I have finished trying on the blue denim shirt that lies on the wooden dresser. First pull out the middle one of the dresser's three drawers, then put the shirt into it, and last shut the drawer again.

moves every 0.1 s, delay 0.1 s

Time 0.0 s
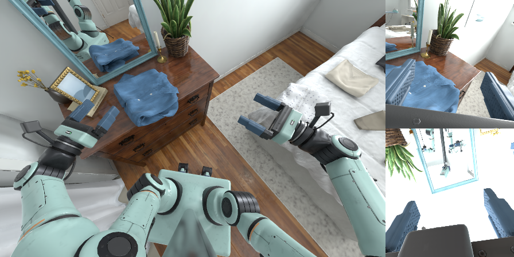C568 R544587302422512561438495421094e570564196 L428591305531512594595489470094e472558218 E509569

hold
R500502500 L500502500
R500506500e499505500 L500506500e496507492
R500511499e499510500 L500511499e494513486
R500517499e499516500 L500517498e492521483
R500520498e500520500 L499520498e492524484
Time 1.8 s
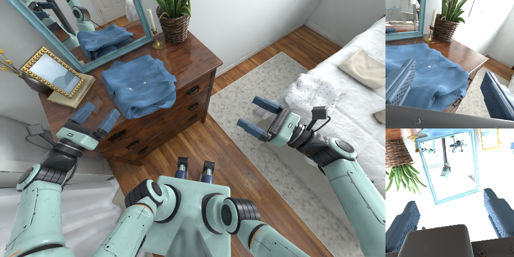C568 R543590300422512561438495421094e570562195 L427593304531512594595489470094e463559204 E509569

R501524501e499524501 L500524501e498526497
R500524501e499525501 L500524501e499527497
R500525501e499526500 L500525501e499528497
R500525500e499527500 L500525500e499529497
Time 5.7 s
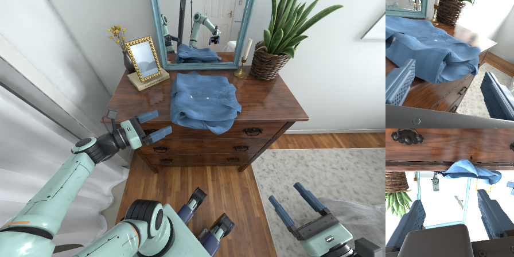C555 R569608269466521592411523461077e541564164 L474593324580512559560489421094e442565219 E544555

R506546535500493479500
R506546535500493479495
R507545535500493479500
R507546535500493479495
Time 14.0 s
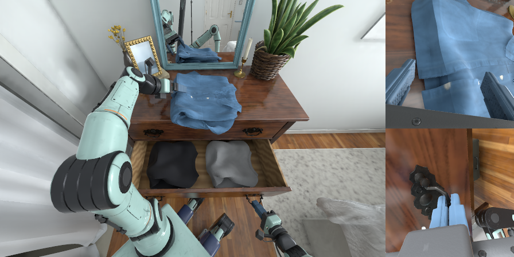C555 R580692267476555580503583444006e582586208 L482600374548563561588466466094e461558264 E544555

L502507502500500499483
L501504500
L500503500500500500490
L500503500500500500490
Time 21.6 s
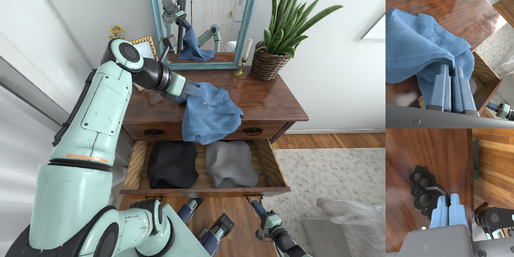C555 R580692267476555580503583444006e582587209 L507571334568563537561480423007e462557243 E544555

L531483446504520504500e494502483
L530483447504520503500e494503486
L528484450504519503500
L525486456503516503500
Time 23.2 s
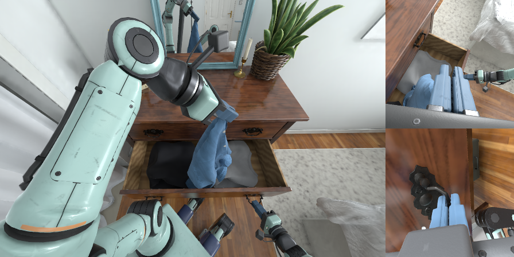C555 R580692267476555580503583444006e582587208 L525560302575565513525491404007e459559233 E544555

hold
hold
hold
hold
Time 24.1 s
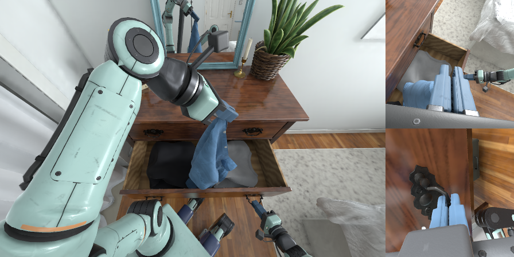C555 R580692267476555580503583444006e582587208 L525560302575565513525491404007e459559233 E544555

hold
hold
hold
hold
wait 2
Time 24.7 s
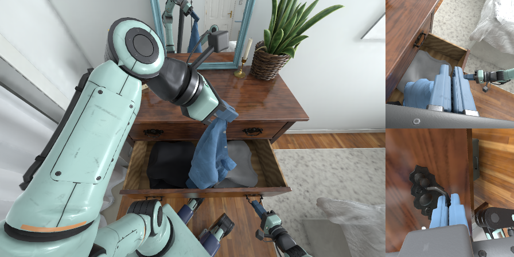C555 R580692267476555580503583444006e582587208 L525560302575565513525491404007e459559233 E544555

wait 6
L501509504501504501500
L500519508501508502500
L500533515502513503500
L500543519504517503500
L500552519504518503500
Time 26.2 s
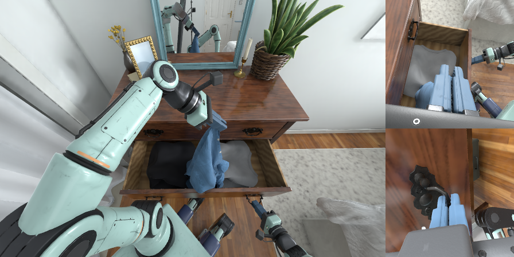C555 R580692267476555580503583444006e582587208 L526590311572570495494498400007e453557247 E544555

L506560501501504501500
L507561500501504501500
L510560499501504501500
L514559499501504501500
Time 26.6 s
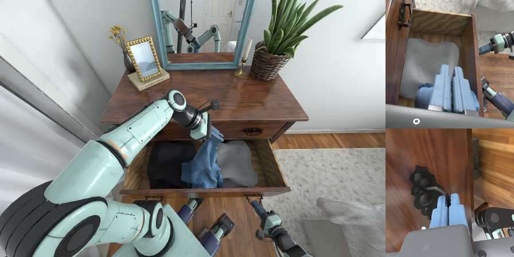C555 R580692267476555580503583444006e582587209 L528609312571570492489499401007e453557250 E544555

L517557499501503501500
L520555501
L523553501
L527551501
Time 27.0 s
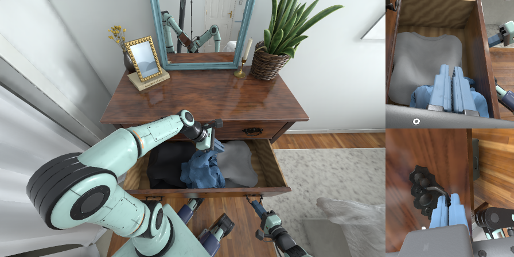C555 R580692267476555580503583444006e582587209 L535633312570571489485500401007e454559267 E544555

L529549501
L531548501
L531548501
L532548501
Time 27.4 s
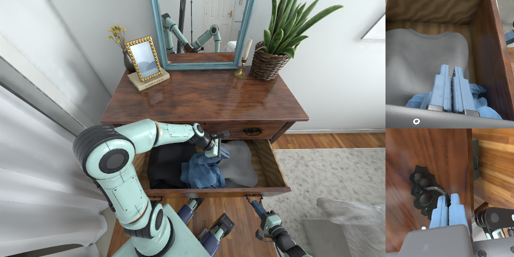C555 R580692267476555580503583444006e582587209 L546652312570571489485500401007e457565287 E544555

L532548502
L533547502
L532547502
L531545502
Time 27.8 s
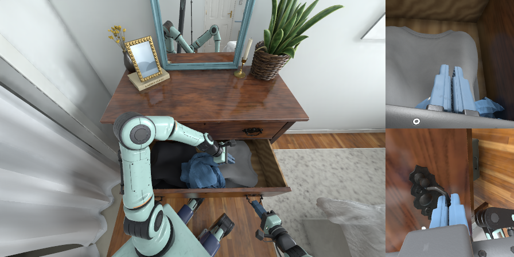C555 R580692267476555580503583444006e582587208 L556668312569571489485499401007e462575302 E544555

L528541502
L523532502
L516523502
L509513502
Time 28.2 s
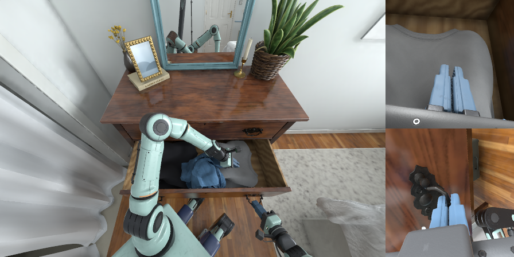C555 R580692267476555580503583444006e582587208 L567684313570571489485500401007e471593316 E544555

hold
hold
hold
hold
hold
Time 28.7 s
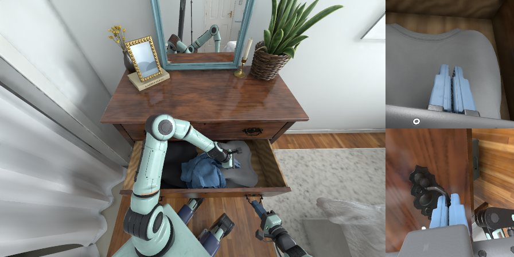C555 R580692267476555580503583444006e582587209 L568687313570571490486500401007e472594318 E544555

L501499500500501500540
L501497500500501499540
L498489500500500499535
L493480501500500500519
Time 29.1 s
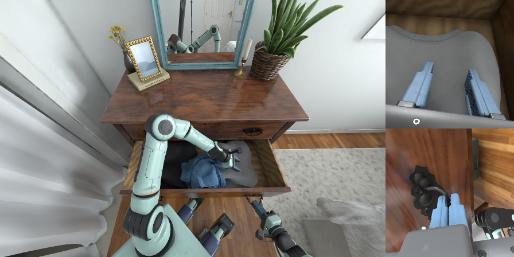C555 R580692267476555580503583444006e582587209 L568685313570570489485500401059e471594317 E544555

L487465500
L482455500500500500507
L476449498
L473448495500500500504
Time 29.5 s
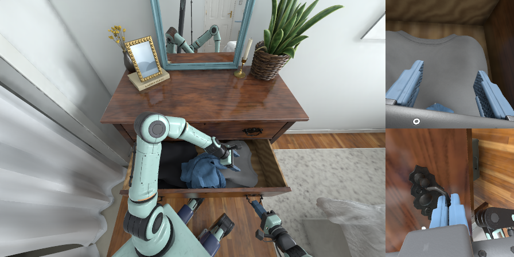C555 R580692267476555580503583444006e582587209 L563673313570570489485500401072e469583309 E544555

L469450491
L466453487500500501504
L463456484
L461459482500500500504
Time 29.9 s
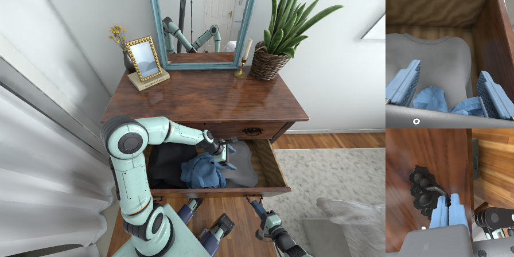C555 R580692267476555580503583444006e582587209 L551654310570571490485500401080e460568291 E544555

L460460481e479478433
L460461481500500500504
L461461480
L462462481
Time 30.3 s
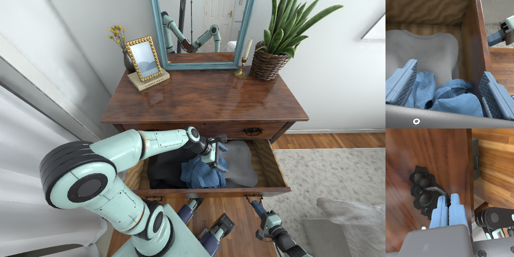C555 R580692267476555580503583444006e582587209 L535637302571570490486501401088e449558260 E544555

L468469484
L477477489
L487488494
hold
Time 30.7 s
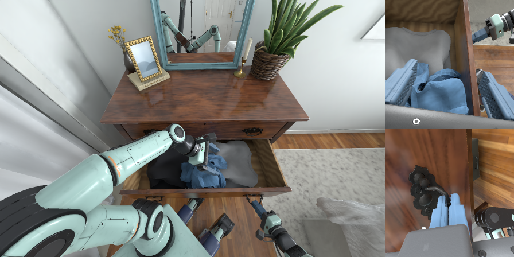C555 R580692267476555580503583444006e582587209 L525628297570570490486501401088e445558245 E544555

hold
L501500500
hold
R503503497
R503506502
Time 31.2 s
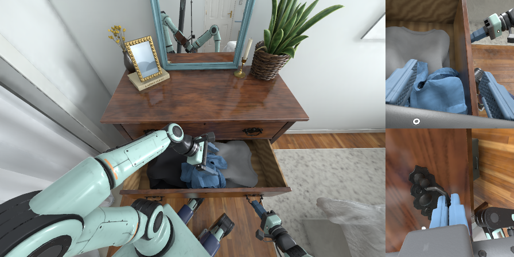C555 R580692267476555580503583444006e582587209 L525627297570570490486500401088e445558245 E544555

R503508508
R502509514
R502507517
R502505519
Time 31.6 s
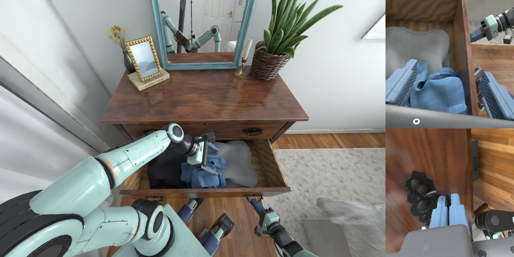C555 R580694270476556579503582443006e582588211 L525627297570571490486500401088e445558245 E544555

R502502520
R502501526
R501501534e496505519
R501501544
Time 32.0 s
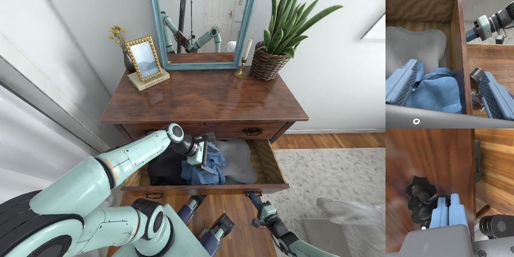C555 R580695278476556579503582443006e582590214 L525627297570570490486501401088e445558245 E544555

R501501550
R501501555
R500502558
R500502559
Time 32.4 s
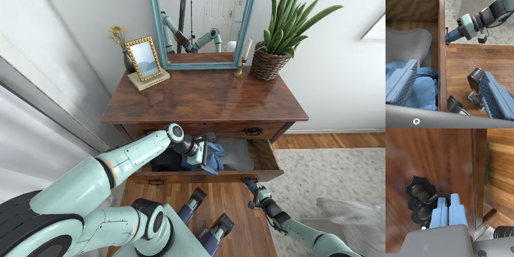C555 R580695298476556579503582443006e580594225 L525627297570571490486501401088e445558245 E544555

R500502559
R500502558
R500502557
R499502555
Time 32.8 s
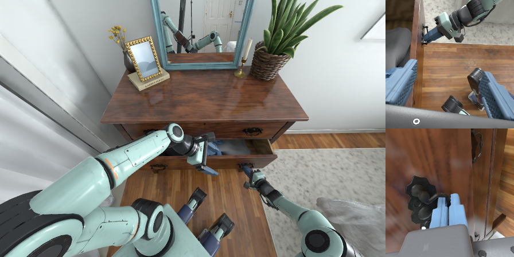C555 R579695316476556579503582443006e578598232 L525627297570571490486501401088e445558245 E544555

R499502552
R499502545
R499502537
R499502527
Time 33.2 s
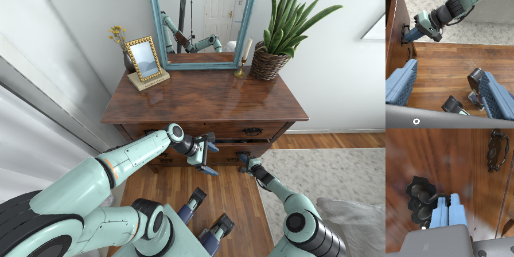C555 R579695334476556579503582443006e575605241 L525627297570571490486501401088e445558245 E544555

R499502520
R500502515
R500502512
R499502511
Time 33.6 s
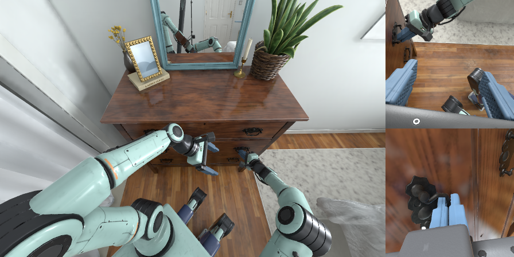C555 R579695341476556579503582443006e573608246 L525627297570571490486501401088e445558245 E544555

R499502510
R499502508
hold
hold
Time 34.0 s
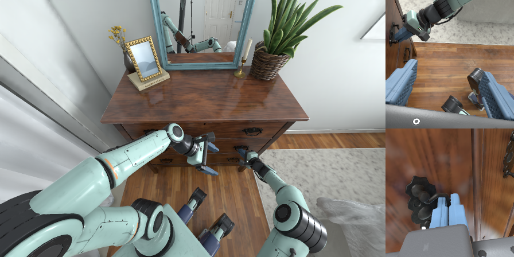C555 R579695343476556579503582443006e572609247 L525627298570571490486501401088e445558246 E544555

R500501502
R500500500
R500499499
R501499498500501501512
R501498497
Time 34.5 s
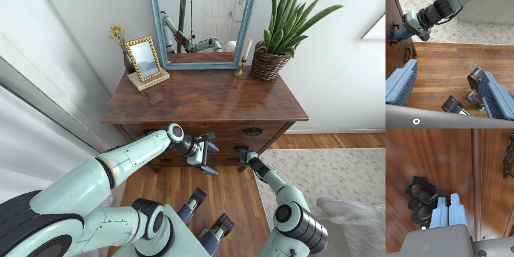C555 R579695342476556579503582443006e572609246 L525627297570571490486500401088e445558245 E544555

R502493497501501501505
R503491491
R505488483500500500520
R507483472500500500500
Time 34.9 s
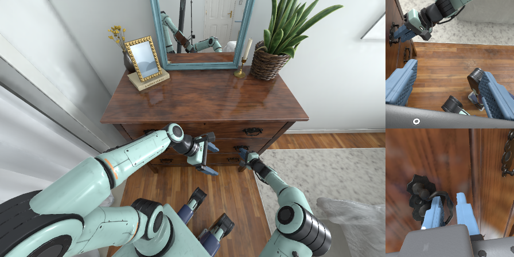C555 R579693339477556579501582442036e573606244 L525627297570571490486500401088e445558245 E544555

R509479462500500500526
R510476455
R510476452500500500513
R508479458
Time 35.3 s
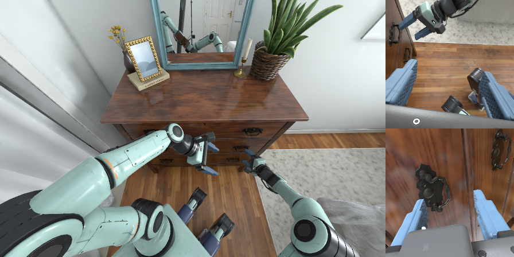C555 R582687328477556579501582443068e575598236 L525627297570571490485500401088e445558245 E544555

R507484468e498480479
R503491483
R502497493
hold
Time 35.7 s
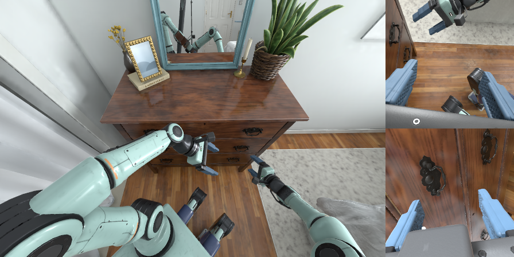C555 R585680315477556580501582443080e575589227 L525627297570571490486500401088e445558245 E544555

hold
hold
hold
hold
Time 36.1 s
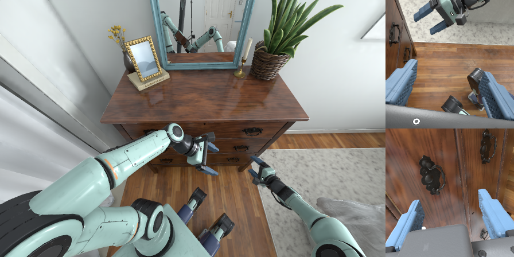C555 R585680315477556579501582442080e575589227 L525627297570571490486500401088e445558245 E544555

hold
hold
hold
hold
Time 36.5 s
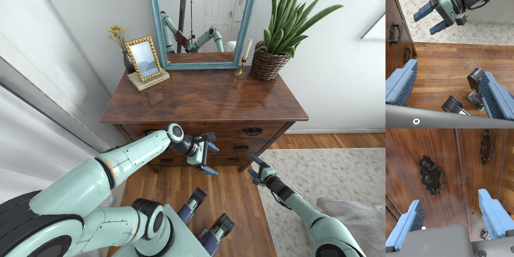C555 R585680315477556579502582442080e575589227 L525627297570571490486500401088e445558245 E544555

done
